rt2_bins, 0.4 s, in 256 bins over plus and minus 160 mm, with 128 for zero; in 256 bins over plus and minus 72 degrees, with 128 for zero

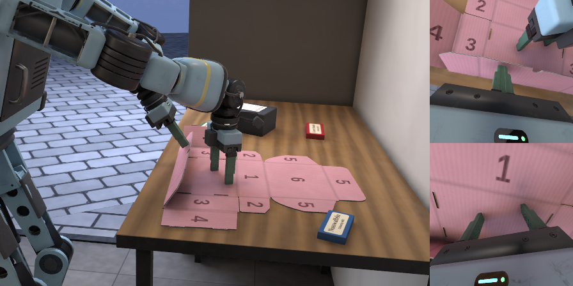R 537 -7 15, -1 0 -100, 41 -91 0, 80. L 433 77 62, 58 0 -82, 1 -100 0, 0. Base. Camera 530 -1164 480, -1 95 -32, 100 3 5

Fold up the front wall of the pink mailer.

0 122 114 178 129 123 106 87 78 128 142 127 128 130 219 128 128 128
